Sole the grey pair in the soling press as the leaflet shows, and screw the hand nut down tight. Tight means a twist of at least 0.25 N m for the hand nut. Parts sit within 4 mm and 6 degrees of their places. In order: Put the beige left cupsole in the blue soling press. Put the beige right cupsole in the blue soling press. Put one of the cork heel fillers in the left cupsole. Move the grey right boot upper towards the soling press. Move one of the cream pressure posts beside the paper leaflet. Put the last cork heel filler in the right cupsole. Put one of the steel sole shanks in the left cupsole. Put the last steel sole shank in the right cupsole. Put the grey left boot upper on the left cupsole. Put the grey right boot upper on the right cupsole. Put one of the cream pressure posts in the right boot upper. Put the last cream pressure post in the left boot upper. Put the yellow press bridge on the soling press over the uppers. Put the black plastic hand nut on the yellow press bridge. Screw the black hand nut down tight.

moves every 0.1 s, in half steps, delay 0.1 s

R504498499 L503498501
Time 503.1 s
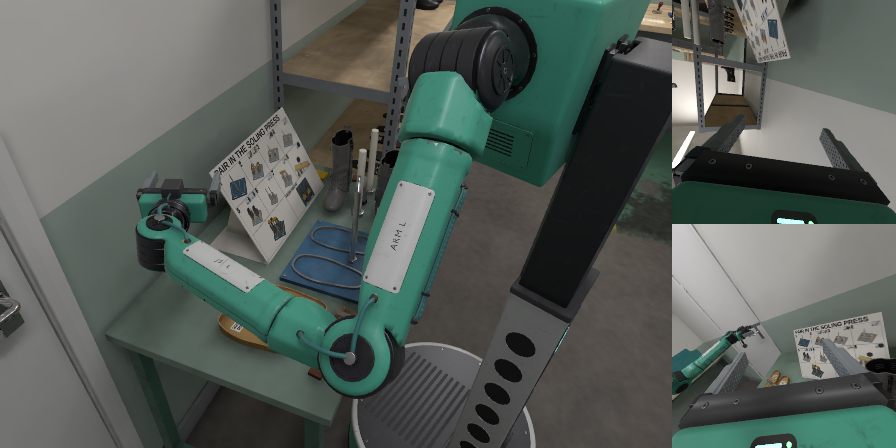C539 R550612533403507475479533592110e682641509 L431628443493507599400499493110e515628342

E502490
E506466
E510440
E512426
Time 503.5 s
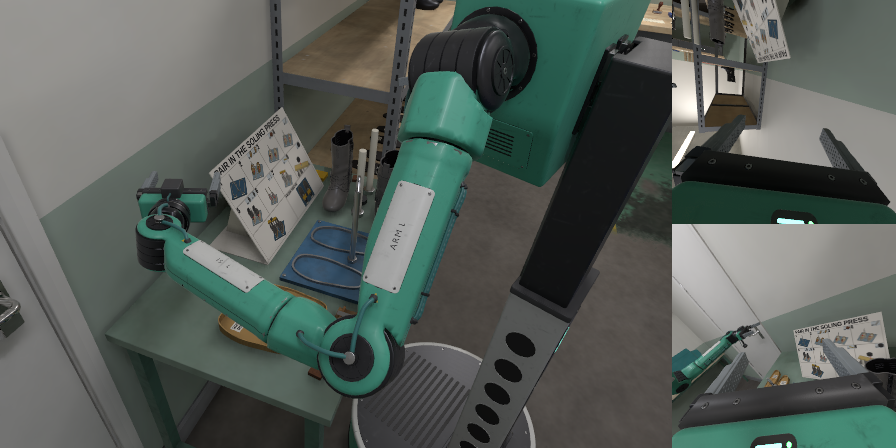C539 R550612533403507475479533592110e682641509 L431629443493507599400499493110e515628342

E510436
hold
hold
hold
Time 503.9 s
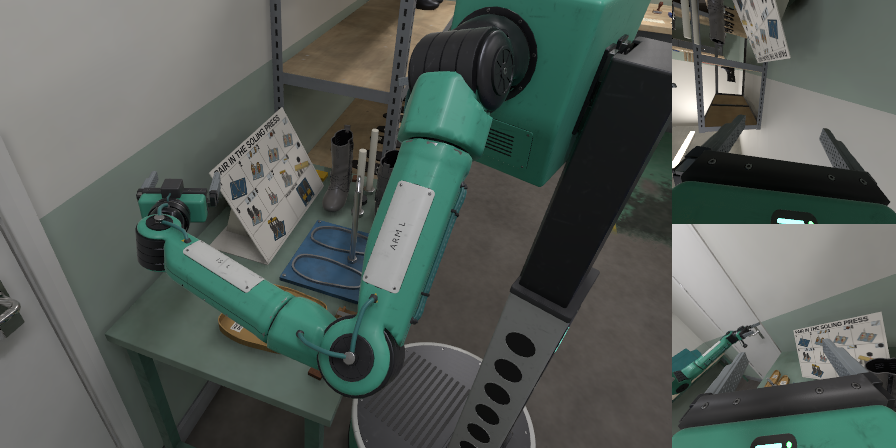C539 R550612533403507475479533592110e682641509 L431629443493507599400499493110e515628342

hold
hold
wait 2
B498502502
B493509511
